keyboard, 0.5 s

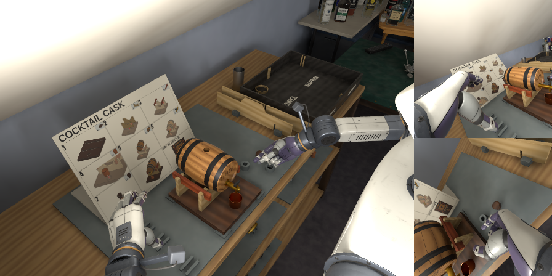R 167 742 734, -85 34 -41, -8 67 73, 26, tips 15 18 125, 15 75 125, 7 43 74, -10 41 66, -22 40 59. L -131 625 429, 19 77 62, 39 52 -76, 96, tips 15 12 123, 21 -106 124, 4 -106 125, -12 -106 122, -28 -104 102. Camera 1653, 0 66 75, 100 0 0

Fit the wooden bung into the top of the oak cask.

R> d27 f12 w40 i19 e1 l1 x1 L> a1 r4 s21 i2 q1 j5 x1
